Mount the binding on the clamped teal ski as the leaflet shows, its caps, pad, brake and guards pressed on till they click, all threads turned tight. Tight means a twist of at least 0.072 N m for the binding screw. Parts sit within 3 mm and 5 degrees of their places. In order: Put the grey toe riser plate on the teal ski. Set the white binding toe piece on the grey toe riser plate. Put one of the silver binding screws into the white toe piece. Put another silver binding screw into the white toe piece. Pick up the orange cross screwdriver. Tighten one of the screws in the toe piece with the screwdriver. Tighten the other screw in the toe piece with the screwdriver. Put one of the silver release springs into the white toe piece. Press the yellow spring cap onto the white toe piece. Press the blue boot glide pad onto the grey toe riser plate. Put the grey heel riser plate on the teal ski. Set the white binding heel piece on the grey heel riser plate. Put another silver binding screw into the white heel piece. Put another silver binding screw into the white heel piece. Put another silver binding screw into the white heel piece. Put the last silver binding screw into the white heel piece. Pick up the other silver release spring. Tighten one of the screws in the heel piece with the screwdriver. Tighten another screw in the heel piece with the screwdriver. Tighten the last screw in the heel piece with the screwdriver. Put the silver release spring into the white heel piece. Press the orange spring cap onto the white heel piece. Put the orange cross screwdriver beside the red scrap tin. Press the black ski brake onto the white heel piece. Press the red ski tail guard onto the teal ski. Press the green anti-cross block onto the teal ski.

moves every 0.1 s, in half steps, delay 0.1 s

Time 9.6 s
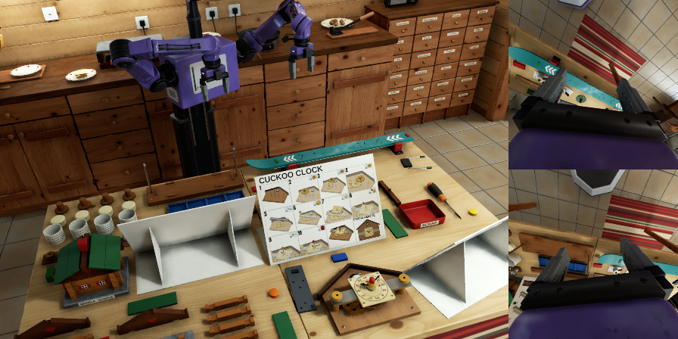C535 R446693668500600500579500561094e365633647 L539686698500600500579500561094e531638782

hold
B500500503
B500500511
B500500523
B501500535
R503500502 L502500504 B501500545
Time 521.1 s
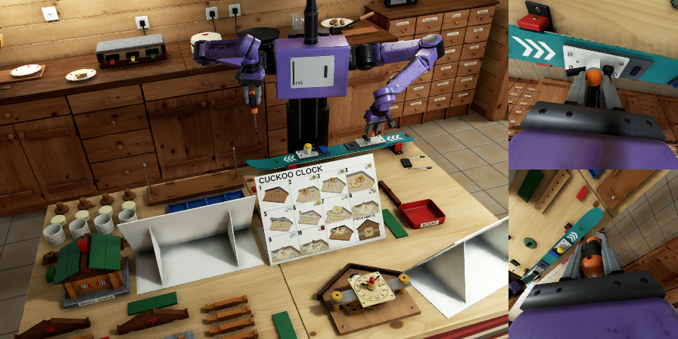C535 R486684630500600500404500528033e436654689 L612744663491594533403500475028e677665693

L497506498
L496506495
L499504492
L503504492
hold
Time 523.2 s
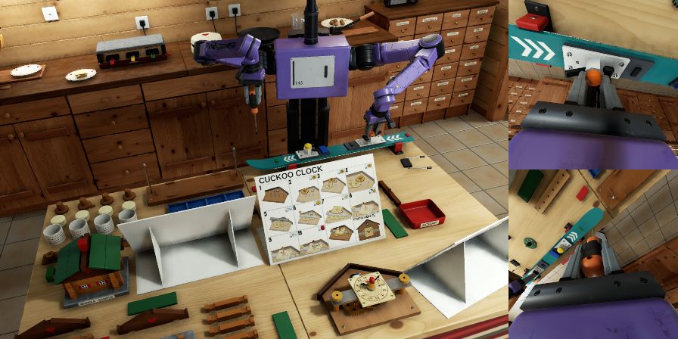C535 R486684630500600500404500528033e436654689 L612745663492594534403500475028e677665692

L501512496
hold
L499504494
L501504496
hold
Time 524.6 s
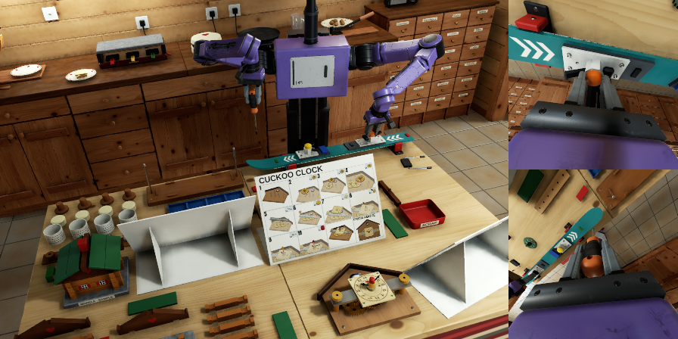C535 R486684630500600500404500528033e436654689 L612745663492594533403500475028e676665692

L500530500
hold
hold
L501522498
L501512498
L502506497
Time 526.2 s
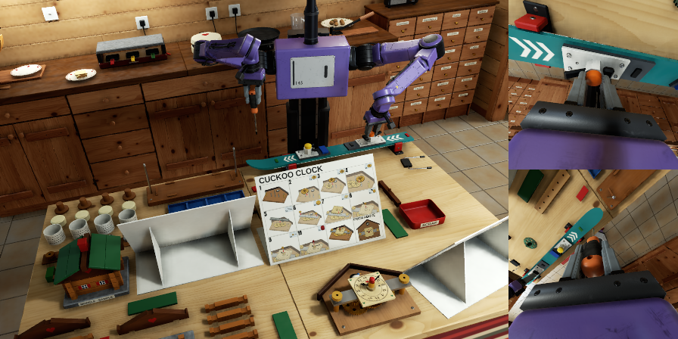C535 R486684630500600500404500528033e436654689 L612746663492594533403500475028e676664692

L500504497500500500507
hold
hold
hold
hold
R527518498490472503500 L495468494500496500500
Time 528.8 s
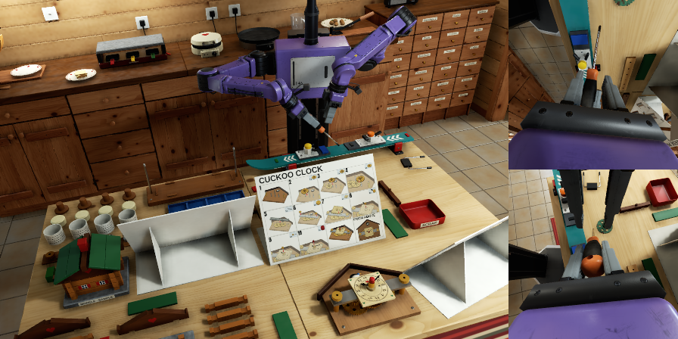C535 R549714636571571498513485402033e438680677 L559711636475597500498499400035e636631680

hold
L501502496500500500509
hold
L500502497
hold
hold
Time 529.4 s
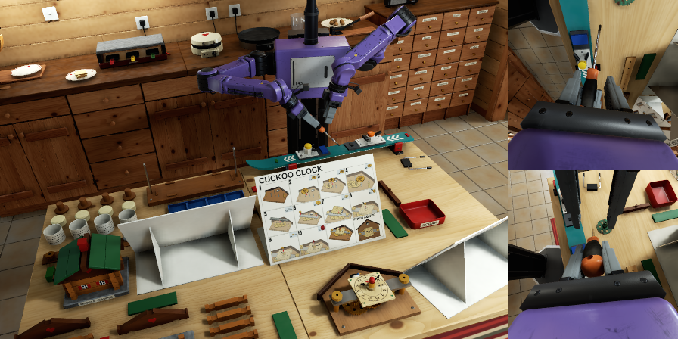C535 R549714636571571498513484402033e438680677 L559710636475597500498499400044e636631680

hold
L498508496496494499500
L496518495487486500500
L492530494480478500500
L492540494477476500500
L488548496480480500500
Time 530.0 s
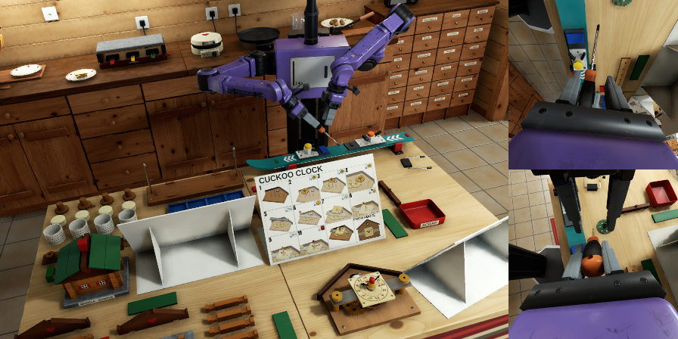C535 R549714636571571498513484402033e438680677 L558713635476596490507492401044e635629682

L486558499e465478513
Re495502506 L487554500
L490536500
hold
hold
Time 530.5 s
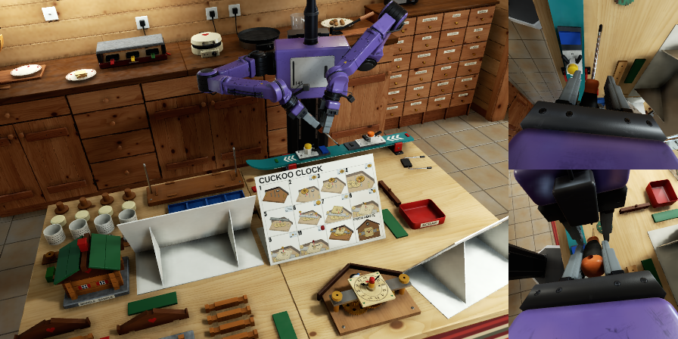C535 R549715636571571498513484402033e438681677 L556723635477596482513485402044e628626682

hold
hold
L500502497500500500460
L500502497500500500460
L500502497500500500460
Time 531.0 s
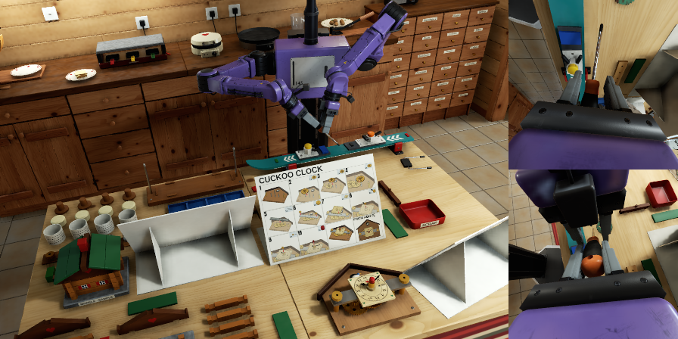C535 R549714636571571498513484402033e438681677 L556723636477596482513485402028e628627681

L500502497500500500490
L500502497500500500490
L500504497500500500490
hold
hold
L500502497
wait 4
R500502497502500501520
hold
hold
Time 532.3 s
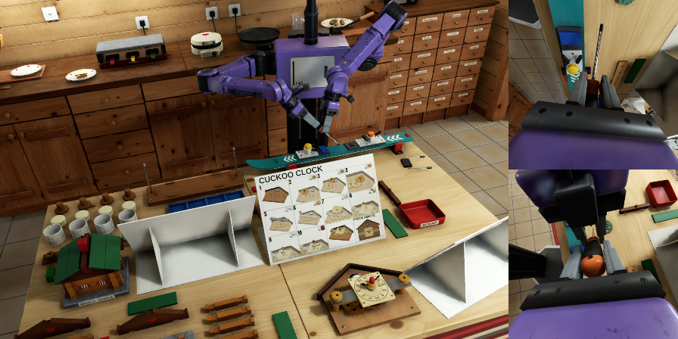C535 R548714636571571498513484402052e438681677 L556723636477596482513485402026e628626682

hold
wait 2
R487490498
R472474497
R454456498
R444446498
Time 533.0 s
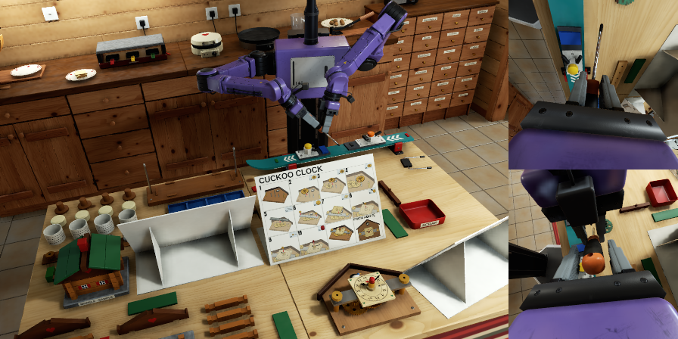C535 R547713636571571498513485402053e437680678 L556723636477596482513485402026e628626682

R441444498
R446448499499500504500 L505502494500502500500
R458462499501500528500 L532508477502512494500
R470474497505504556500 L565512457504522488500
R481480496506506578500 L597518438506532482500
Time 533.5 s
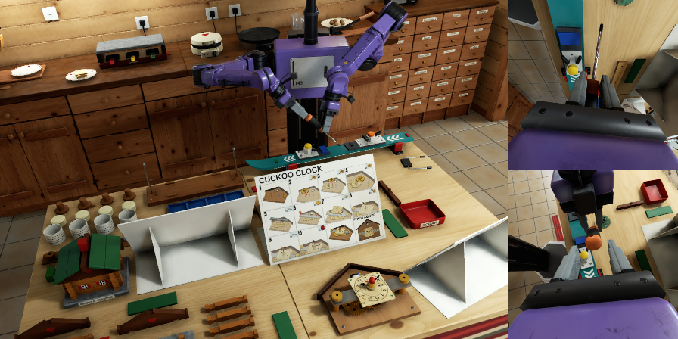C535 R535702636568574498514485402053e432676684 L557723635477596482511485402026e629627681

R484482495505508589500 L617522428504540478500
R481480496504508594500 L625522424502542477500
R478478499504508588500 L626522423501544476500
R481482498502506564500 L626520423499544474500
L626520420498544473500e547532498
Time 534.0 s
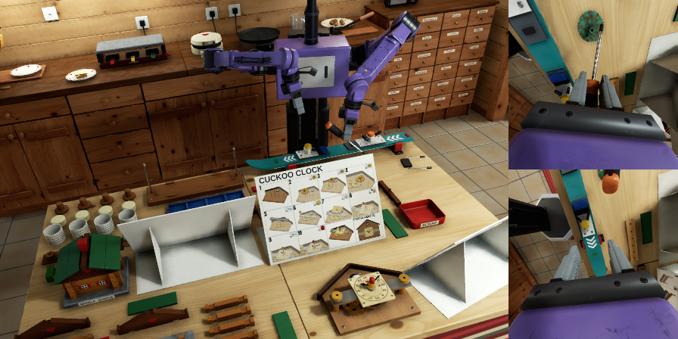C535 R531697636511599500515498401053e453651673 L582727620489599490480488403026e642638675

L627520418495544474500
L624522416495544474500
L624520416492544474500
L627520415491544476500
L628518414488544476500
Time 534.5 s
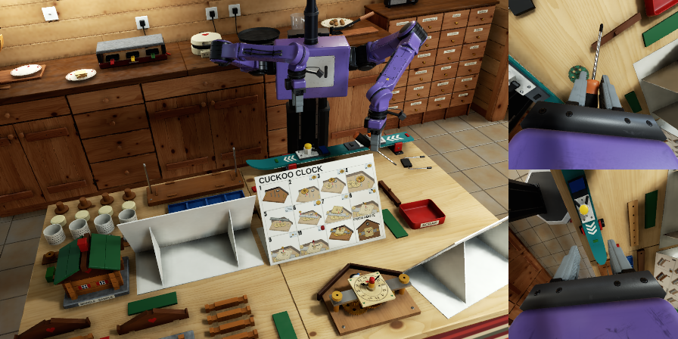C535 R530696636501600500514500401053e456649673 L606730605502599489451492413026e648645673

L626520413487544478500e542534507
L625520411485544476500
L625520411484544478500
L623518410483544480500
L622518412482544481500
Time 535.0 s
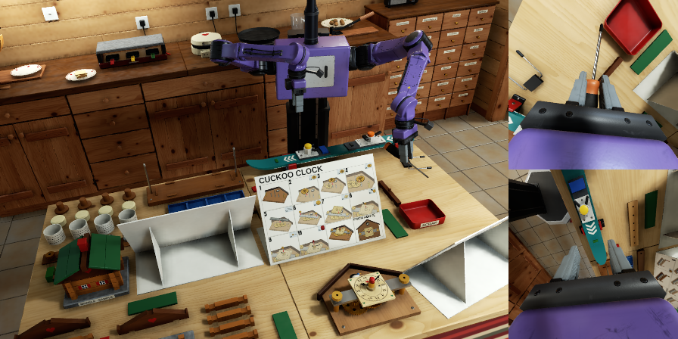C535 R530696636501600500514499401053e456649673 L632734589513597478426495433026e653654671

L620524410480544483500
L616538412478544483500
L599564422476544485500
R500502497502500501500 L578588436475542486500e534562505
L548600456480534490500e528558506
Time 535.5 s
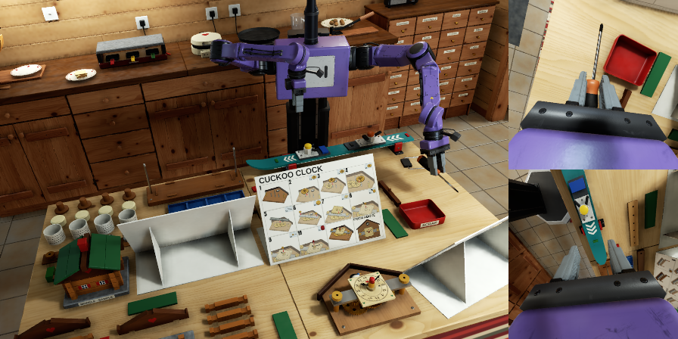C535 R530696636501600500514499401053e456649673 L656741572515591462408498460026e658666669

L523596472488522493500
L508568483
R500502497
hold
L499504494
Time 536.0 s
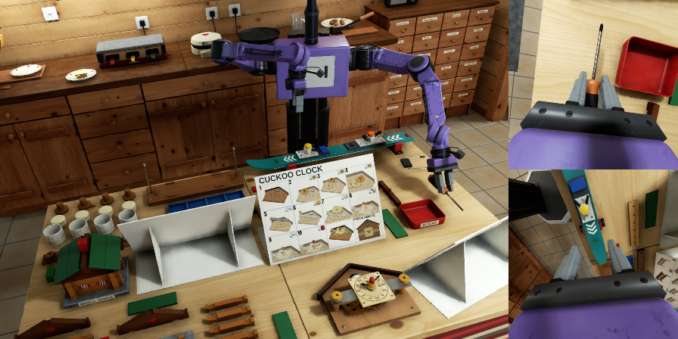C535 R530696636500600500514500401053e456649673 L662757567512587452403500475026e658677668

hold
hold
L503522492
L502542491
L503556492
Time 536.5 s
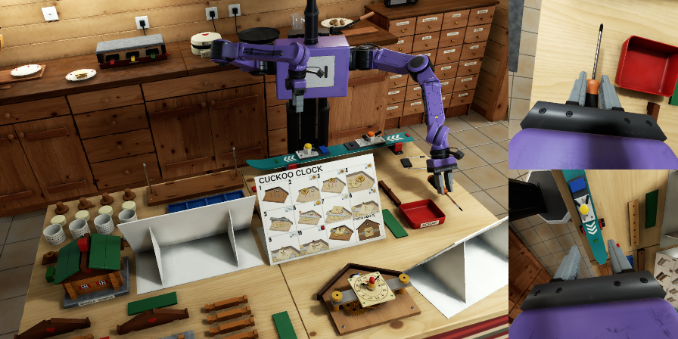C535 R530696636500600500514500401053e456649673 L662757567512587452403500475026e658677667

L503554492498502499500
L503538492
L502522494
hold
hold
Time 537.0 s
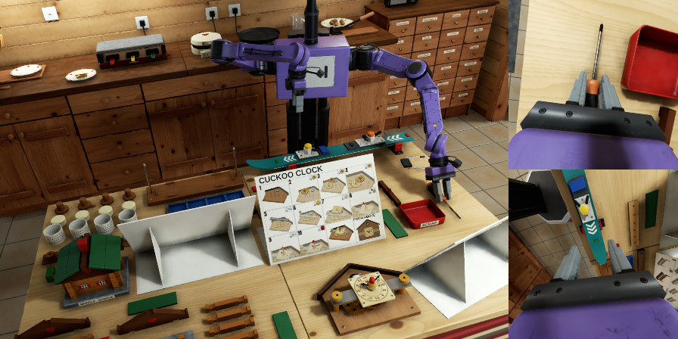C535 R530696636500600500514500401053e456649673 L662766567512587451403500476026e657682666

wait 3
L503502492
L503504492
L503508492
L503512492
L503514492
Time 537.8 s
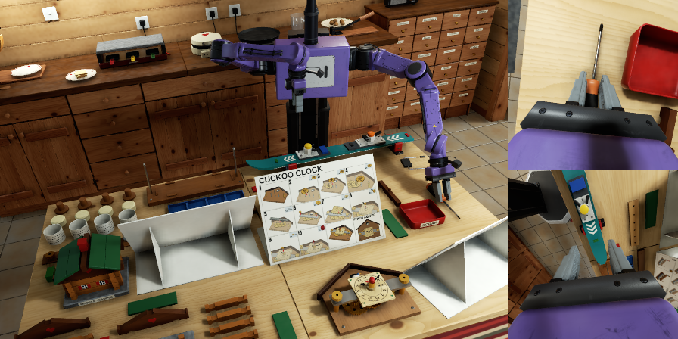C535 R530696636500600500514500401053e456649673 L662767567512586451403500476026e656682666

L503518492
L503520492
L503506492
hold
hold
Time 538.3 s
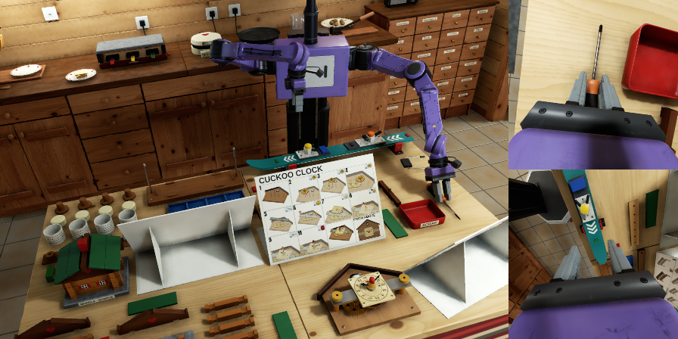C535 R530696636500600500514500401053e456649673 L662767567512586451403500476026e656682666

hold
R500502497
hold
L502506491502500501514
hold
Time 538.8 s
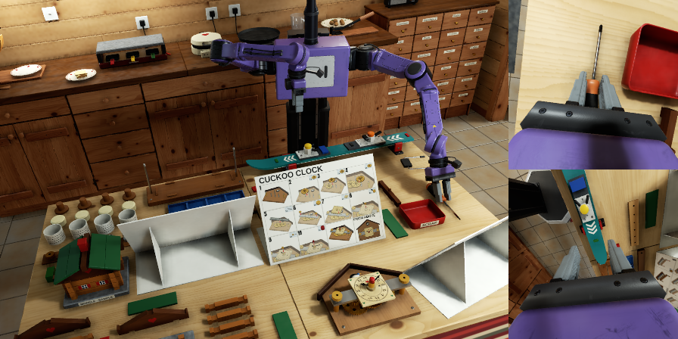C535 R530696636500600500514500401053e456649673 L662767567512586451403500476028e656682666

hold
hold
hold
hold
L502468494500498500507
L500434500501500498500
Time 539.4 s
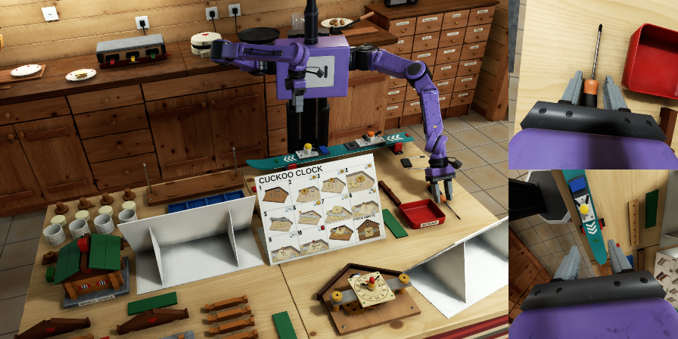C535 R530696636500600500514500401053e456649673 L662766567512587452403500476042e656682666

L495410524507502500500
L488412556516506502500
L477436590524510505500
L472464614528512506500e572444587
L468488629530514507500e573464593
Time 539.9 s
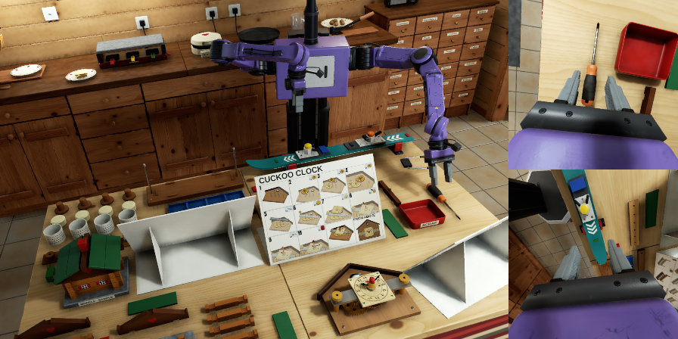C535 R530696636500600500514500401053e456649673 L660751577509590458402500479047e663671672

L466500635531512506500e569478595
L466504637531514506500
L466504637532514504500
L466506637532514504500
L466508637533512503500
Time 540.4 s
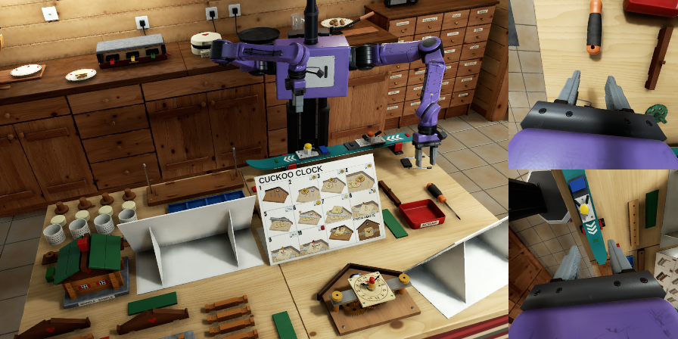C535 R530696636500600500514500401053e456649673 L653749606503597477401500488047e674666688

L466514637532512501500
L469522630532512501500e543538583
L474540603526512502500e529536557
L483554570522508501500e519530534
L491548536
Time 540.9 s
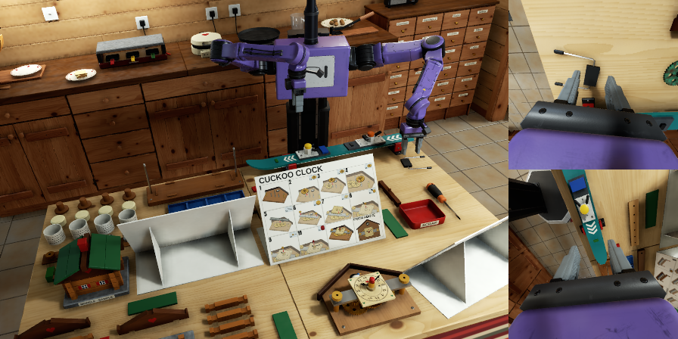C535 R530696637500600500514500401053e456649673 L647753632501600496400500496047e681669700

hold
hold
L501506498
hold
hold
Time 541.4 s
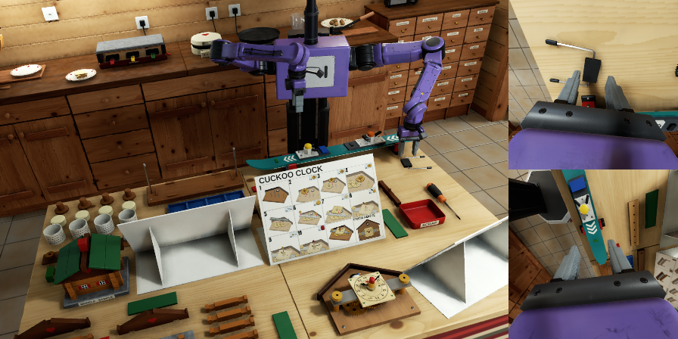C535 R530696636500600500514500401053e456649673 L646757635500600500400500498047e681670700

hold
L504526498
L506546502
L508556503
L504552501500502500500
L504542498
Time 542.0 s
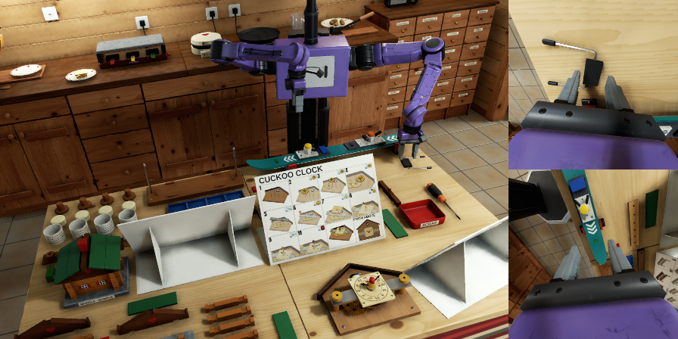C535 R530696636500600500514500401053e456649673 L647763636500600500400500498047e681671699

L500532497
L501520496
L501512496
hold
hold
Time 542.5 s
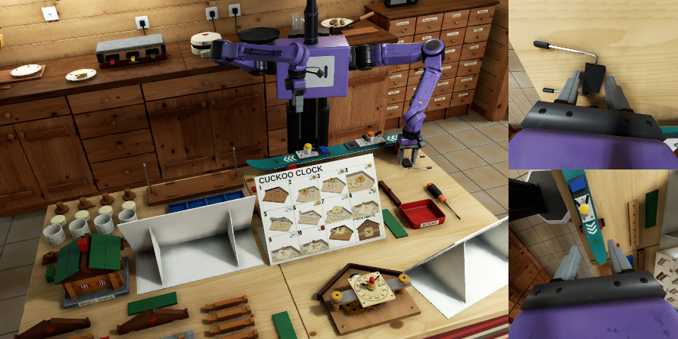C535 R530696636500600500514500401053e456649673 L647768636500600500400500499047e680672697

hold
L500504497502500501460
L500504497502500501460
L501504496500500500467
hold
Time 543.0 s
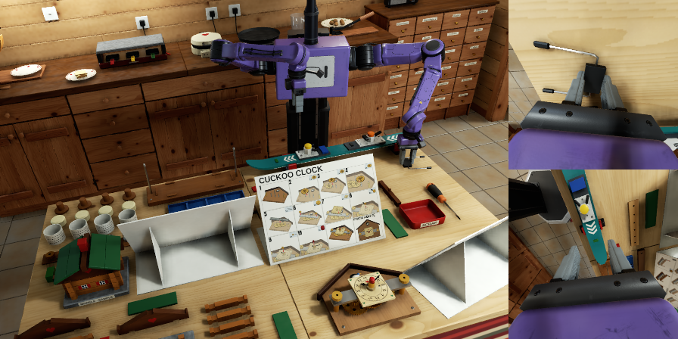C535 R530696636500600500514500401053e456649673 L647768636500600500400500499032e680672697

hold
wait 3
L501468496
L501430496
L501394496
L497378498503500500500
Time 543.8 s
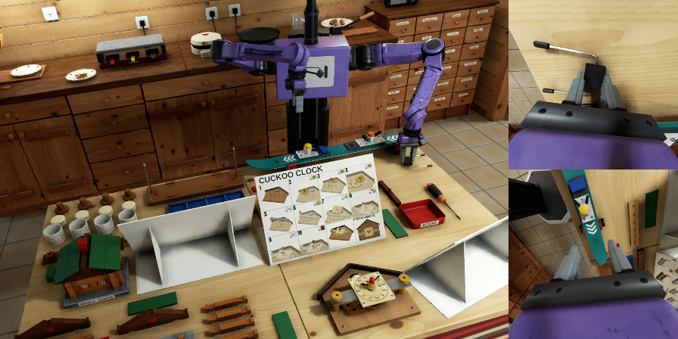C535 R530696636500600500514500401053e456649673 L647764636500600500400500498032e681671699

L480376503503496500500e516504552
L458384509503494500500e511500538
L426412522503490500500e503488520
L400442532501488498500e495470504
L380472542501488498500
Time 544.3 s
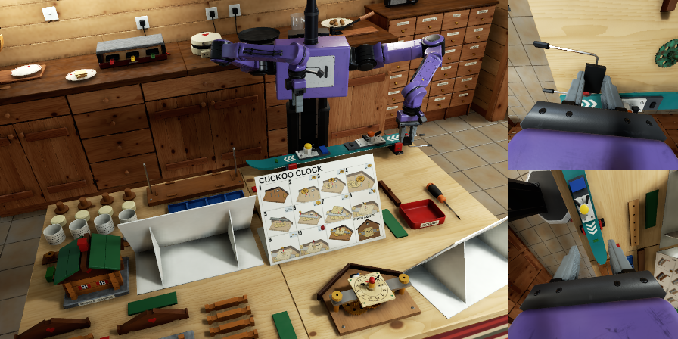C535 R530696636500600500514500401053e456649673 L641739638500600500400500495032e683668705

L372488546502486501500
L369500547502486501500
L369504547502486501500
L369508547502486501500
L369516547502486501500e435444441
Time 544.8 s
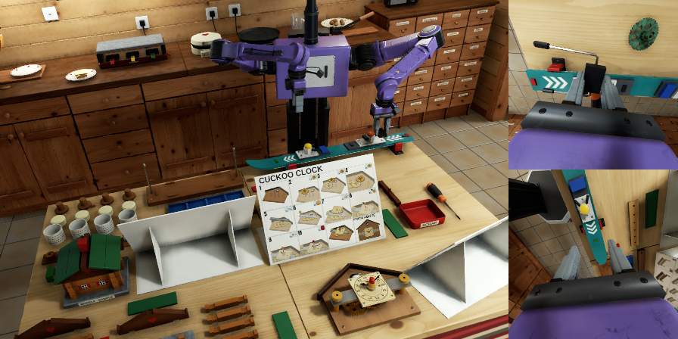C535 R530696636500600500514500401053e456649673 L616735647501600500401501486032e675655696

L379536544500486503500
L394562538500486503500
L428580526500490503500
L459584514500492503500
L484562505
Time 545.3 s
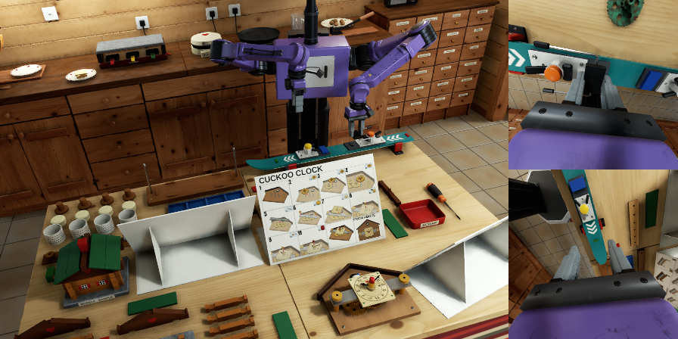C535 R529696636500600500514500401053e456649673 L593743656501600500403501476032e659647680

L494536501
hold
hold
hold
hold
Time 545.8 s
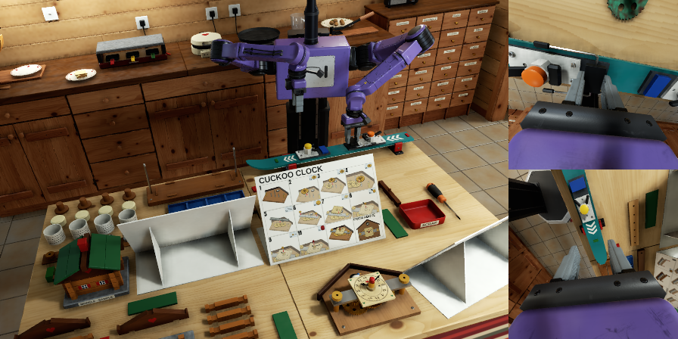C535 R530696636500600500514500401053e456649673 L591751657500600500403500474032e656649676

L500504497
L498508496
L498510496
L498512496
L498512496
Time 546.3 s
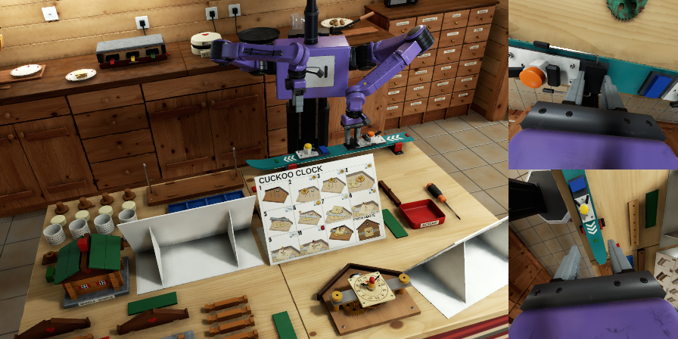C535 R530696636500600500514500401053e456649673 L591751657500600500403500475032e656649675

L500514497
L500514497
L500516497
L498512496
L500504497
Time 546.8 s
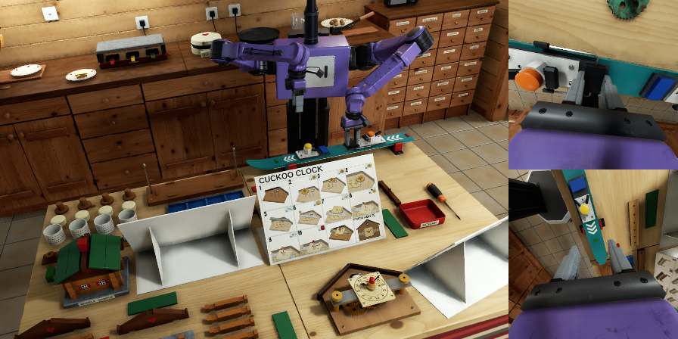C535 R530696637500600500514500401053e456649673 L591753657500600500403500475032e655650674

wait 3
R500502497
hold
L498506496
L498514496
L500522497
L500526497
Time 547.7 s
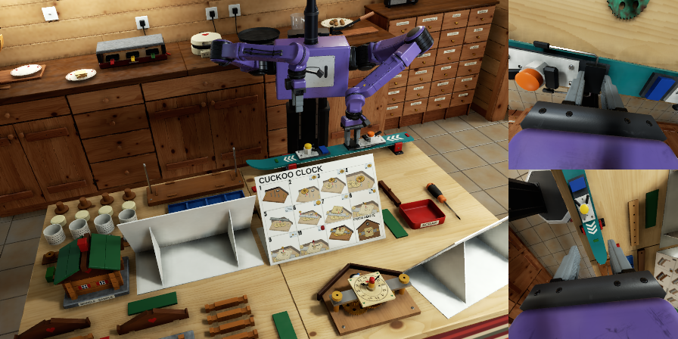C535 R530696637500600500514500401053e456649673 L591753657500600500403500475032e655650674

L500530497
L500530497
hold
hold
L500528497
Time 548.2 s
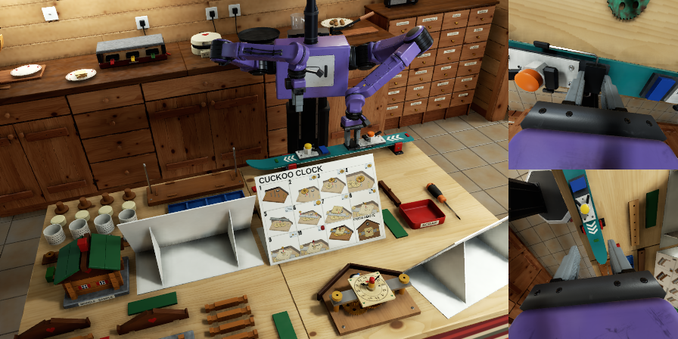C535 R530696637500600500514500401053e456649673 L591753657500600500403500475032e654650674

L500520497
L500512497
L500506497
L498502496
hold
L498500496
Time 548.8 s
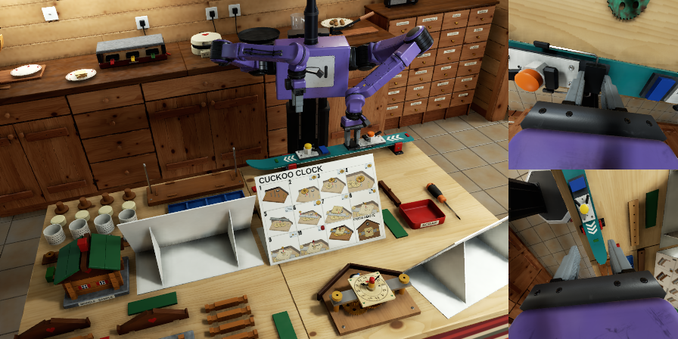C535 R530696636500600500514500401053e456649673 L591753657500600500403500475032e655650674

hold
hold
L500502497500500500500
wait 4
L500502497500500500510
L500502497500500500507
hold
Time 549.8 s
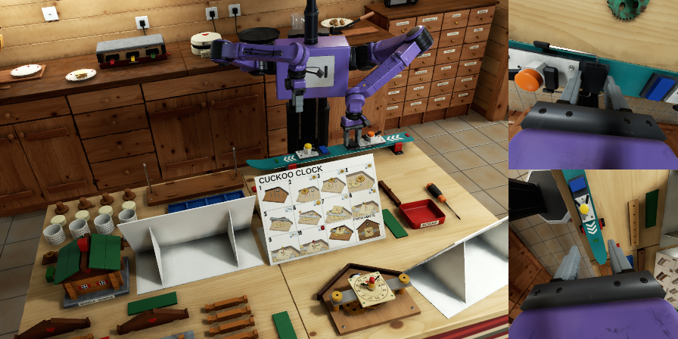C535 R530696636500600500514500401053e456649673 L591753657500600500403500475042e655650674

L500504497
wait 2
L509480484503500500500
L522460471
L541450449
L557456431
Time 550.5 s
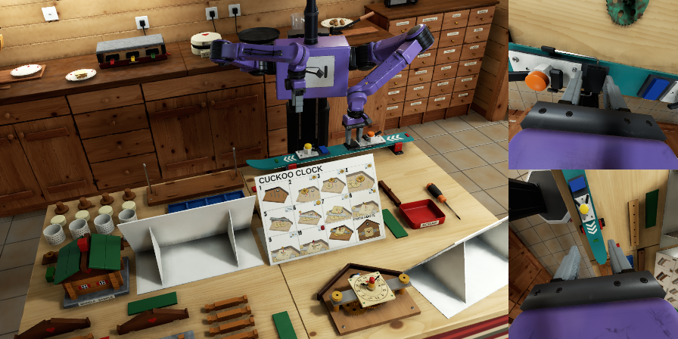C535 R529696636500600500514500401053e456649673 L593749654500600500403500474039e656649676

L570464417e551510546
L575470411e547516541
L578474411
L575474414
L566478422
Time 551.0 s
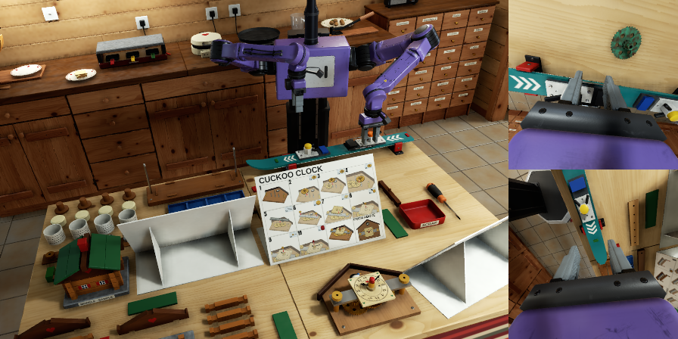C535 R530696636500600500514500401053e456649673 L607741638500600501403500475039e664651683

L554482435
L535490457
hold
hold
hold
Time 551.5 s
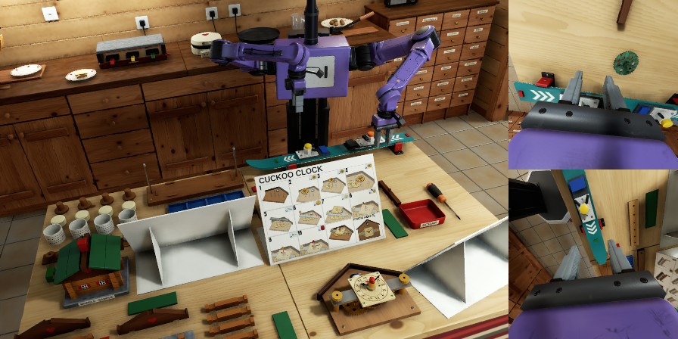C535 R530696636500600500514500401053e456649673 L616738628500600501403500475039e666653684

hold
B500500498
B500500493
B499500484
B498500476
B498500468
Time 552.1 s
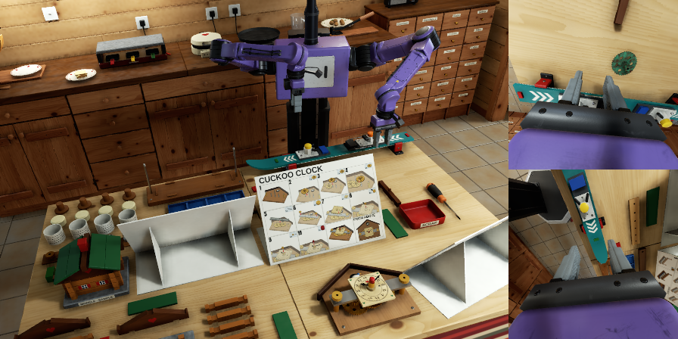C535 R528696637500600500512500401053e454649675 L614738627500600501403500477039e665653682

B498500461
L498504496 B498500453
R498504496 B497500447
B497500441
B496500436
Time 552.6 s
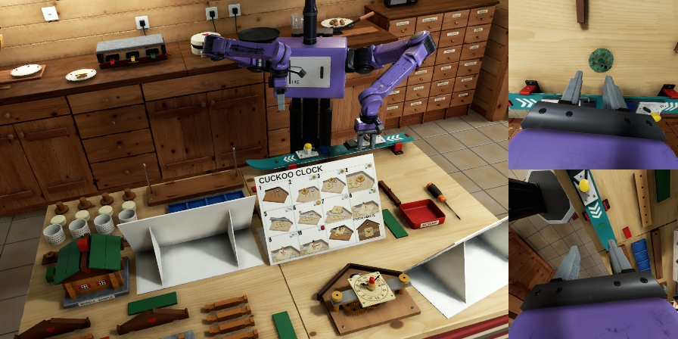C535 R511696643500600500496500400053e445649693 L595738620500600501400500492039e653653666

R498502499 L497502498 B496500431
B496501426
B496501423
B495501420
R498502499 B495501419
